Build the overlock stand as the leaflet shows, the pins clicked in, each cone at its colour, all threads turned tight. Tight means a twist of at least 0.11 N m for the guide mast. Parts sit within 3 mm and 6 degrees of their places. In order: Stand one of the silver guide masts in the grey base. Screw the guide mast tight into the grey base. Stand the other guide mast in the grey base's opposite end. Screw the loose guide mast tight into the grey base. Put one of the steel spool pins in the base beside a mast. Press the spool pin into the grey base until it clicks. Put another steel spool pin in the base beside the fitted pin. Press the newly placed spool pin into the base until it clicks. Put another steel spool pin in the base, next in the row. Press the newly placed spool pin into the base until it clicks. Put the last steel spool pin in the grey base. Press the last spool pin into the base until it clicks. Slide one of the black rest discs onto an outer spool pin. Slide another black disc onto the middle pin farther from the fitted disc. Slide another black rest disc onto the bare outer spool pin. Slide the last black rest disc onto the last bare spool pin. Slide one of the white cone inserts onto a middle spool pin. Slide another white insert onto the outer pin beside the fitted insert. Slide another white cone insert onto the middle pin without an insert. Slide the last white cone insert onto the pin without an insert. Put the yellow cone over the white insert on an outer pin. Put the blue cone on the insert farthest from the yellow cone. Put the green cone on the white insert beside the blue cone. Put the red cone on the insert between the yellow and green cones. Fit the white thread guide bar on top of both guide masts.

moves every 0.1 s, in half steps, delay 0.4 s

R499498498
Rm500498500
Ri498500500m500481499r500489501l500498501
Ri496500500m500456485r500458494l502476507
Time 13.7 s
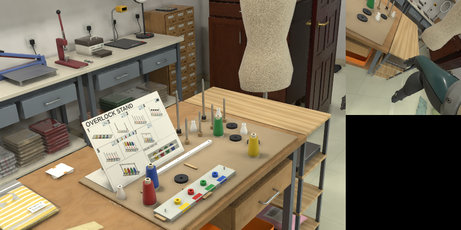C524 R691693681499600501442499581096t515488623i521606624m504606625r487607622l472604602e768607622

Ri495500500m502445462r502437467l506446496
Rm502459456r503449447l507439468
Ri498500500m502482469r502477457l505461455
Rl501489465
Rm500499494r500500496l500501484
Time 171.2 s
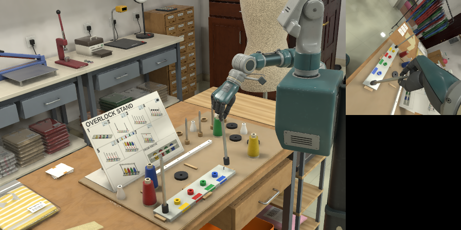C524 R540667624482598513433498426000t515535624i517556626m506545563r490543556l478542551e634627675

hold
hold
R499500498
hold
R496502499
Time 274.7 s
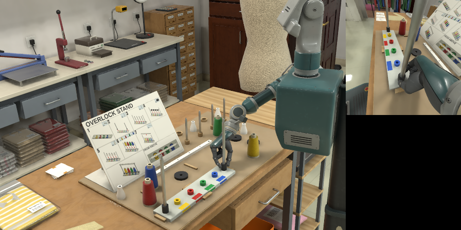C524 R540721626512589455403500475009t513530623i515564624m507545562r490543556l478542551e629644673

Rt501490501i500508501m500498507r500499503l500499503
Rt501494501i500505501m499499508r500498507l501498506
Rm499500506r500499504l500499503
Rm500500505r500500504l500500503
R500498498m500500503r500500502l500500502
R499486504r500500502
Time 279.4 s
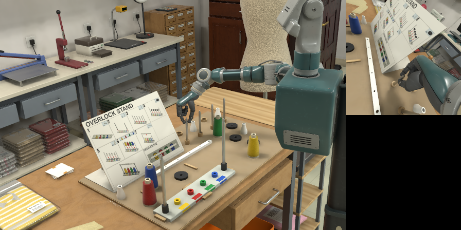C524 R505700694501598479400499490001t515534624i516557626m507543575r490540566l478539560e602643674

Ri502488495m500500497r500500497l501501497
Ri502487495m500500497r500500497l501501497
Rt501513496m500500497r500500497
Rm500500497r500500497l500500498
hold
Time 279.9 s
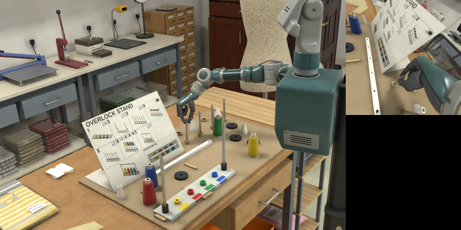C524 R505700694501598479400499490000t515535624i517554625m507543572r490540564l479539558e602643674

Rm500500497r500501497l500500498
R503488497
R503472497m500500497r500501498l500501498
R501460494
R498454489m500501498r500501499
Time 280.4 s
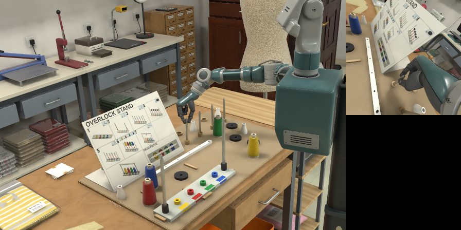C524 R505700694501598479400499490000t515536624i517554625m507544568r490540560l479540554e602643674

R496454474500498500500
R493460451500496500500
R491468424500494500500m500501499r499501499l500501499
R488474403500490500500e510488502
R487480390500488500500
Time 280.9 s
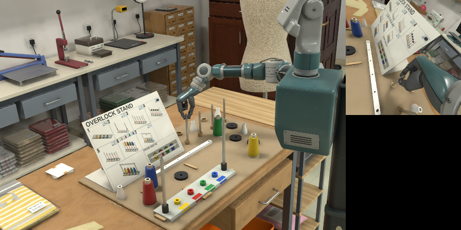C524 R505693693501598479400499490000t515536624i517554625m507544564r490541557l478541552e603640675

R486486386500488502500
R484490383500486502500
R486494384500486502500
R486496384500486500500e474502496
R487498382498484500500e466504494
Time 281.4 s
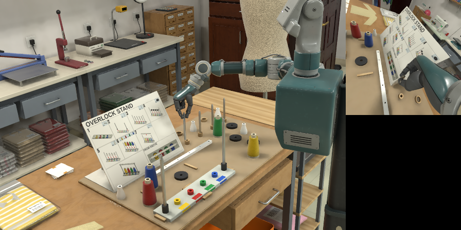C524 R502685673502598480401498483000t515536624i517554625m507545563r490542556l478542551e605637676

R486498384498484501500e461504493
R488502384500484502500e457508490
R488500384500484502500
R489502382500484500500
R491504383500484500500
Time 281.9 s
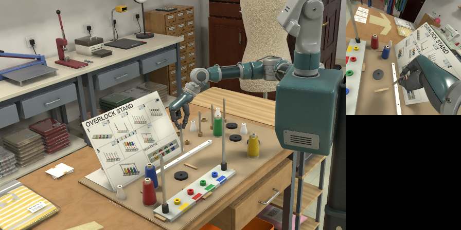C524 R498684643503598480404497471000t515536624i517554625m507546563r490542556l478542551e599638675

R490506385500486502500
R490508385500486502500
R490508385500488502500
R491510391500490502500e438512465
R494514402500490500500e445510464
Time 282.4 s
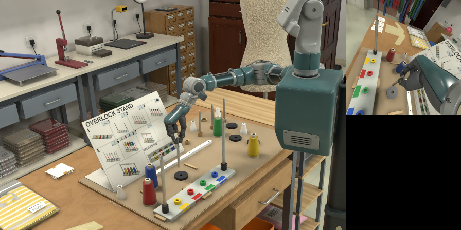C524 R495685613506598481410497457000t515536624i517554625m507546563r490542556l478542551e586641671

R496514423500492500500e458512469
R497514444e469514474
R498510467500498502500e483508486
R499504485t503513496r500501500e493502494
R501500496e499502498
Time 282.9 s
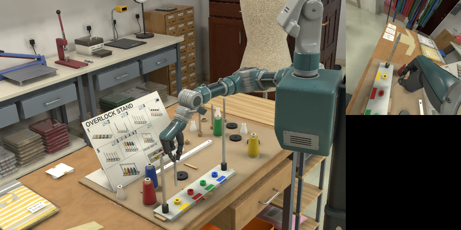C524 R492688586507598481415496448000t515536624i517554625m507546563r490542556l478542551e569645662

hold
hold
hold
R501500496
R504500493
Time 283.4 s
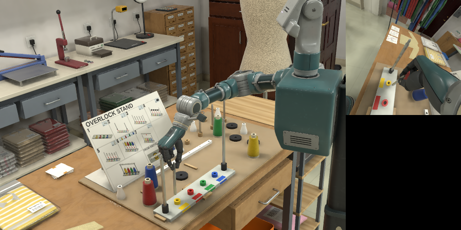C524 R491690576507598481416495445000t516536624i517555625m507546563r490543556l478542551e565647658

R505502489
R505502487
R503502486
R505502487
R505502487
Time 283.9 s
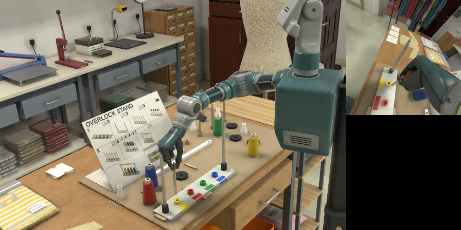C524 R491690576507598481416495445000t516536624i517555625m507546563r490543556l478542551e565647658

R505502487
R505504487
R505506489
R502506492
R501504496
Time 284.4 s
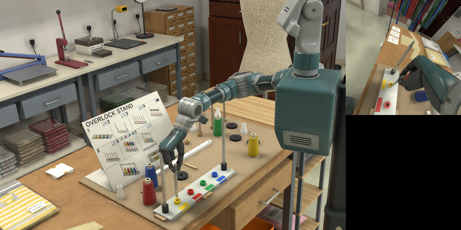C524 R492691573507598481416495445000t516536624i517555625m507546563r490543556l478542551e564648657

R500504498t501512496
hold
R500502498
R500502498
R501504496
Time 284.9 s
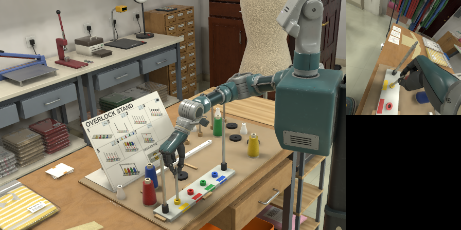C524 R493692571507598481416495445000t516536624i517555625m507546563r490543556l478542551e563649656

hold
R501502496
R501502496
R499502496
R497502495
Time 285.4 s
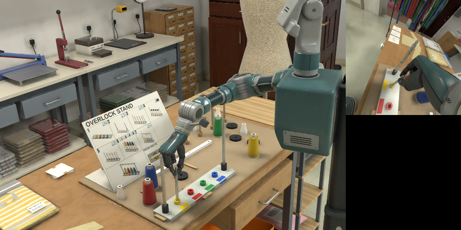C524 R493693572507598481416495445000t516536624i517555625m507546563r490543556l478542551e564649656

R497502495
R499504496
hold
R502504499
R500504498
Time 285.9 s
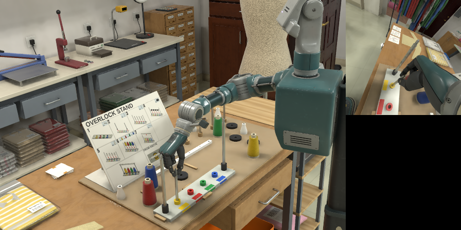C524 R492694571507598481416495445000t516536624i517555625m507546563r490543556l478542551e563650656

R501500496
R501498496
hold
hold
hold
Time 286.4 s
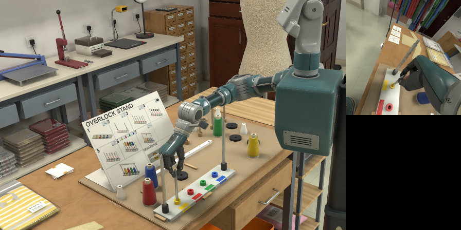C524 R492694571507598481416495445000t516536624i517555625m507546563r490543556l478542551e563650656

hold
Rt500510497i501489496
Rt500504499i500496499
Rt500499500i501500500
Ri500501500
Rt500498500i500501500
Rt500498500i499502500
Rt500495500i499506499m500500501r500500501l500500501
Rt500495500i499507499m500498504r500498503l500498504
Rt500497500m500497505r500499503l500499503
Rm500500505r500498506l501498505
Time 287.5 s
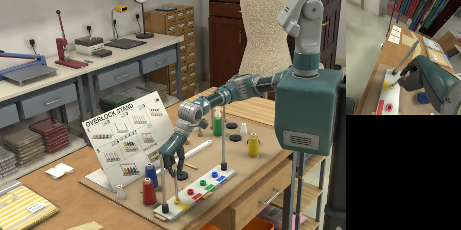C524 R492694571507598481416495445002t515534624i516557626m507545563r490543556l478542551e563650656

Rm500500504r500499504l500500503
Rm499501504r500500504l500501503
R500498498m499500502r500500502l500500502
R500488498m500500502r500500502
R501476496m500500502r500500502
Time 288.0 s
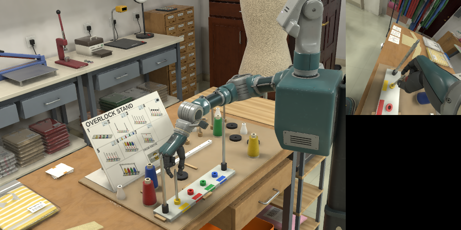C524 R492694571507598481416495445009t515529624i515564625m507544569r490541561l478540556e563650656

R503466497r500500502l501500501
R503464497m500500502r500499501l501500501
R508470502
R515480508l500499501
R516492512
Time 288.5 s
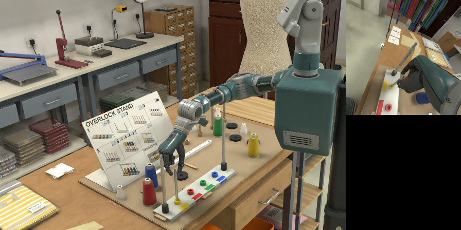C524 R492691571507598481416495445009t515529624i515564625m506544572r490541565l478540558e563649656

R516504510
R511512505
R505516497
R503516497
R503516497500500498500
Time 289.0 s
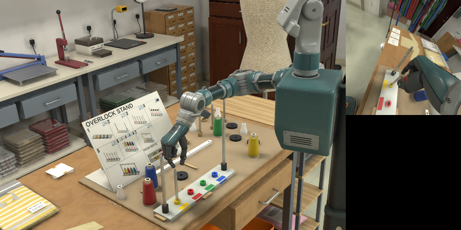C524 R495686573507598481416495446009t515529624i515564625m506543574r490540566l478539560e564646658

R503518497i500501501
R503520497
R502520499
Ri499503501
Ri499504501
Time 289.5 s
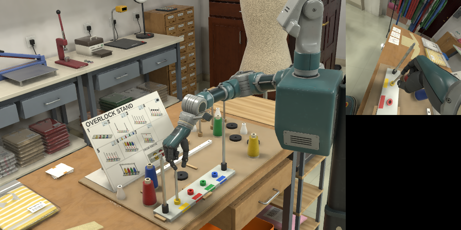C524 R496688574507598480416495445009t515529624i516563624m506543574r490540566l478539560e566647659

hold
R502512499i499505501
R502496499i498505502
R502478499t500498500i498508502
R504468509
R507470524502502500500i500500499
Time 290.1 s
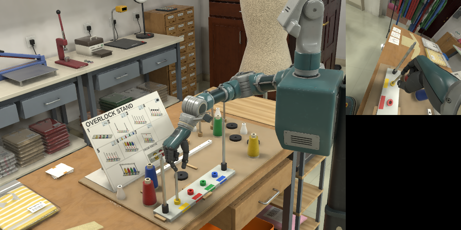C524 R496689573506598480416494445008t515529624i516562625m506544574r490540566l478539560e566648659

R514480555504504501500i501498499
R518486582504506501500i501498499e558476542
R519492601505508503500e573476546
R520494606507508504500e577480541
R522496606508508502500e576482534
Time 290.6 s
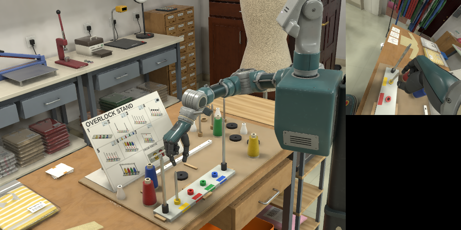C524 R497684578507598481416496446013t515528624i514568626m506544574r490540566l478539560e567645660

R522498608508510502500e577482531
R520498607510510502500
R520498607510510502500
R520500607510512502500
R522502608510512502500
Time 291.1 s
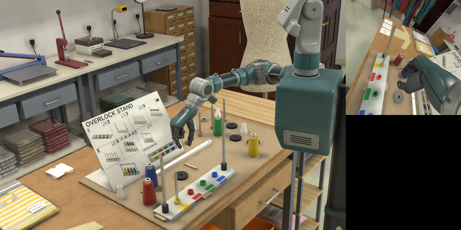C524 R502682606503599486412496452013t515527624i515567625m506544574r490540566l478539560e586640671

R522502608510512502500
R520502607510510502500
R520502607510510500500e544482504
R520502607510510500500
R520502607508510502500
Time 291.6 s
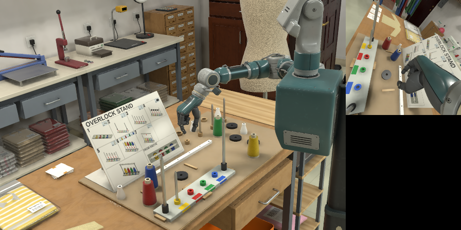C524 R507682636500600494408498461013t515527624i515567625m506544574r490540566l478539560e604636676

R522504608508508502500
R520504607508508502500
R520506607506508501500
R520508607
R521508610
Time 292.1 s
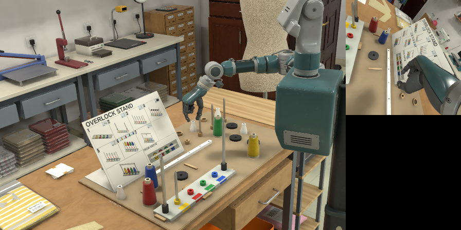C524 R512683665498600502405499470013t515527624i515567625m506544574r490540566l478539560e616633677

R520510607502500500500e481502502
R519512601
R518512580
R515514557
R508508529
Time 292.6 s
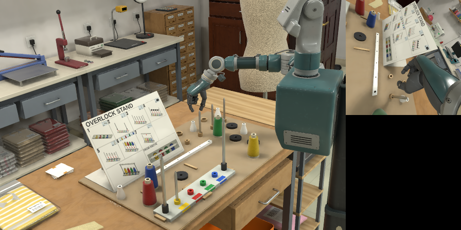C524 R518685696498600505403499474013t515527624i515567625m506544574r490540566l478539560e619633677

R503502507
hold
hold
R503510497502500499500
R503522497
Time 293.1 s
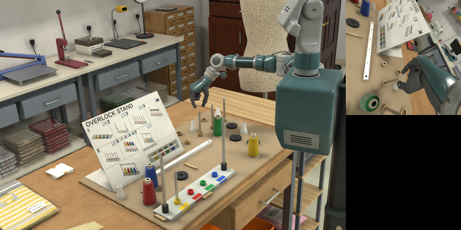C524 R521689712498600505404499474013t515527624i515567625m506544574r490540566l478539560e614635677

R501536496
R501542496
R501538496
R501526496
R501514496
hold
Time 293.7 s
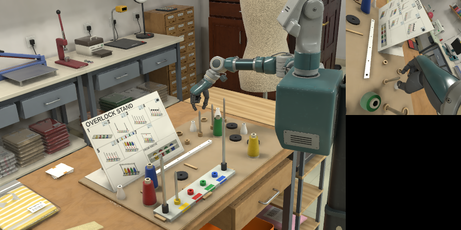C524 R521693712498600506404500474013t515527624i515567625m506544574r490540566l478539560e614636676

hold
Rt500502500i500497500
Rt500504500i500495500
Ri500495500
Rt500504500i500495500
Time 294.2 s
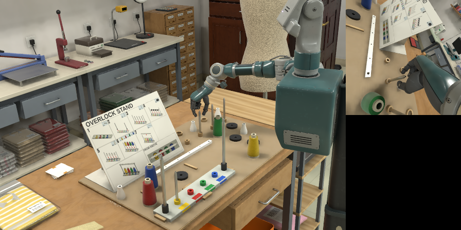C524 R521700712498600506404500474013t515527624i515567625m506544574r490540566l478539560e613639676

Rt500503500i500495500
Rt500504500i501495500
Rt500504500i501494500
Rt500504500i501494500
Rt500501500i500498499
Rt501505498i501494497m500500499r500500499l501500499
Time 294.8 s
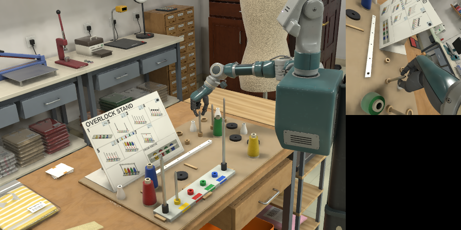C524 R521700712498600506404500474004t515532624i516560626m506544574r490540566l478539560e613639676

Rt501510496i502490495m500500497r500500497l501500497
Rt501513495i502488495
Rm500500497r500500497l501500497
Rm500500497r500500497l501501497
Rt502512496i502488496m500500497
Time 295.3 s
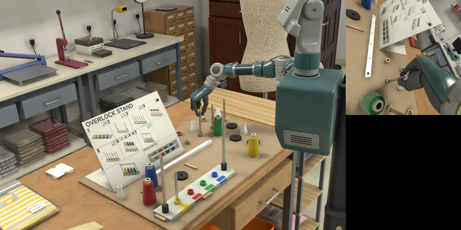C524 R521700712498600506404500474000t515534625i516556626m506544574r490540566l478539560e613639676

Rm500500497r500500497l500500498
Rt502513496m500500497r500501497l500500498
R503494497m500500497l500500498
R501482496i502488495m500500497r500501498l500501498
R500468498
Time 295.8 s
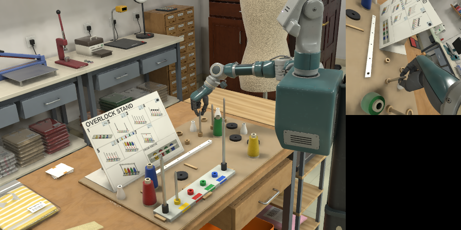C524 R521700712498600506404500474000t515536624i516555625m506544569r490540561l479540555e613639676

R499456494m500501498r500501498l500501499
R499454487500498500500
R496458466500496500500e510482502
R492464447500494500500m500500499r499502499l500501499e512482503
R490472422500490500500e518488500
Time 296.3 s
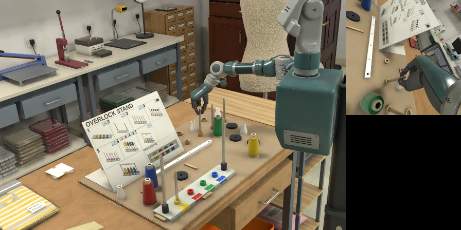C524 R521697712498600506404500474000t515536624i517555625m507544565r490541558l479540552e614638676

R486480404500488502500e516494500
R484486393500486502500
R485490390500484500500
R485494390500482500500
R485494390498482501500
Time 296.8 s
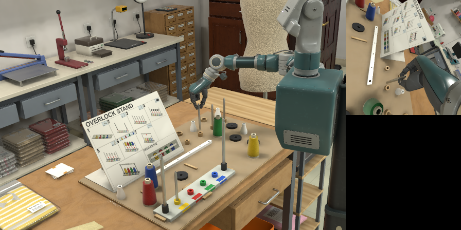C524 R520687702498600506405500469000t515536624i517555625m507545563r490543556l478542551e617633677

R485496390498480501500
R485498388500480500500e477502501
R485500388500480500500e475504500
R485500390500480502500e469510499
R487502390498480501500e464512498
